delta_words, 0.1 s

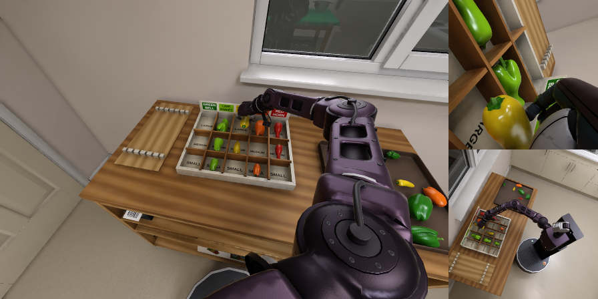R 94 496 614, 11 89 45, -97 0 23, 18, tips 13 18 104, 13 59 105, 6 37 53, -8 34 48, -18 34 44. Base. Head -34 49. Camera 584, 0 75 66, 100 0 0

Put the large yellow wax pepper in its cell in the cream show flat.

R left 16 down 1 away 5 ccw 4 close 15t501512497i501488497m500500500r500500501l500500500 B500500500
